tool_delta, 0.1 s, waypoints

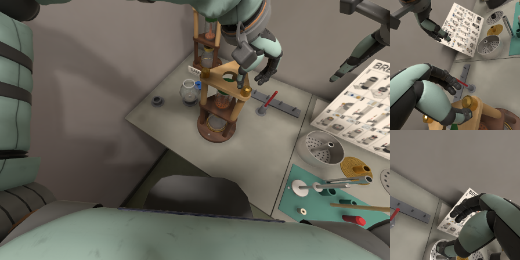R 333 212 249, 0 100 0, 80 0 60, 45, tips 12 11 104, 20 68 105, 6 68 105. L 123 217 226, 0 100 0, -94 0 -33, 35, tips 13 -16 104, 20 -63 105, 5 -63 105. Base. Head 4 55. Camera 1323, -1 90 44, 100 1 0

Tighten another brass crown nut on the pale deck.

R500500501500500500499t500500500i500501500m500500500 L500500499500500499501t500500500i501501500m499500500 B500500500
